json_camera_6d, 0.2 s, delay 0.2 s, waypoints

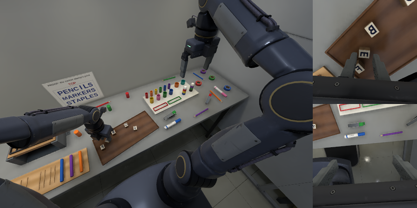R 156 -138 474, 0 65 76, 89 -35 30, 110. L -271 186 627, 0 65 76, 98 15 -12, 31. Base. Camera 648, 0 -65 -76
{"right": {"position": [0.156, -0.138, 0.474], "rotation": [-0.457, -0.676, 0.579, 0.889, -0.346, 0.298], "gripper": 0.110}, "left": {"position": [-0.271, 0.186, 0.627], "rotation": [0.191, -0.749, 0.635, 0.982, 0.147, -0.123], "gripper": 0.031}, "base": [0.000, 0.000, 0.000]}

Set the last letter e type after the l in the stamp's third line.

{"right": {"position": [0.156, -0.138, 0.474], "rotation": [-0.457, -0.676, 0.578, 0.889, -0.347, 0.298], "gripper": 0.110}, "left": {"position": [-0.273, 0.196, 0.639], "rotation": [0.207, -0.743, 0.636, 0.978, 0.160, -0.132], "gripper": 0.031}, "base": [0.000, 0.000, 0.000]}
